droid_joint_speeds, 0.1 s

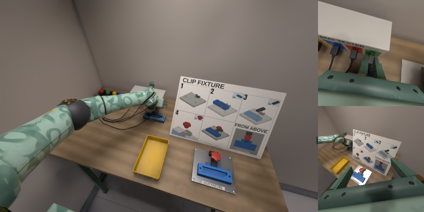R joints 10 54 31 141 -126 99 -31, 389 -300 360, 69 48 -54, 61 -78 9, 110. L joints 69 24 -82 62 -156 57 39, 679 195 49, 62 1 -79, 1 -100 0, 15. Torso joints 388. Base. Head 16 43. Camera 127 23 580, 70 20 -68, 27 -96 0

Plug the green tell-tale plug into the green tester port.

[-0.01, 0.00, 0.02, 0.02, 0.00, 0.01, 0.00, 0.00, 0.02, -0.07, 0.02, -0.15, 0.07, -0.05, -0.08, 1.00, 0.000, 0.000, 0.000, 0.00, 0.00, 0.00]
